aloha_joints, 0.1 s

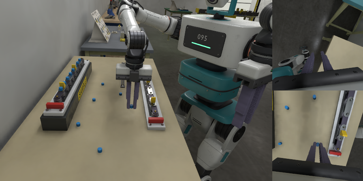R joints 109 12 -110 86 -71 75 9, 471 -21 70, 2 0 -100, -87 50 -1, 14. L joints 124 73 -101 118 -71 105 -44, 354 340 187, 0 0 -100, 100 0 0, 29. Torso joints 338. Base. Camera 832 528 479, -50 -73 -46, -84 54 5
[2.171, 1.280, -1.756, 2.053, -1.235, 1.839, -0.774, 0.23, 1.900, 0.207, -1.926, 1.509, -1.237, 1.315, 0.154, 0.11, 0.338, 0.000, 0.000, 0.000]

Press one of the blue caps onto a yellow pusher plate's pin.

[2.169, 1.280, -1.757, 2.054, -1.237, 1.837, -0.774, 0.23, 1.991, 0.230, -1.897, 1.694, -1.187, 1.317, 0.297, 0.00, 0.339, 0.000, 0.000, -0.001]
